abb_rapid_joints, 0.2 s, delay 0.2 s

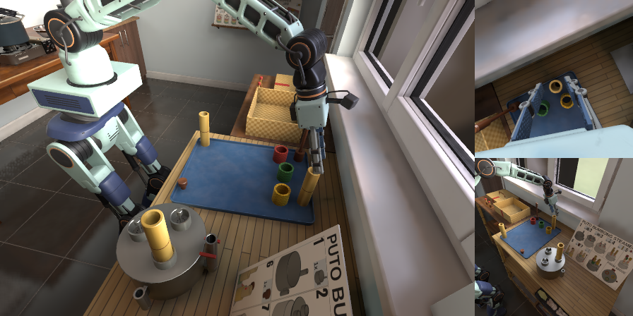R joints 1 60 -23 56 27 48 -15, 773 -138 188, 35 -5 -94, -16 -99 0, 53. Torso joints 404. Base. Camera 634 -643 586, -12 75 -66, 98 20 6
MoveAbsJ [0.5,59.8,-22.6,55.9,26.8,47.7,-14.7], vmax, fine, tool0;
g_MoveTo 53.2;
Set_torso [404.4];
Set_base [0.0,0.0,0.0];

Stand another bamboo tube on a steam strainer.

MoveAbsJ [0.8,63.0,-21.7,56.2,27.0,44.3,-15.0], vmax, fine, tool0;
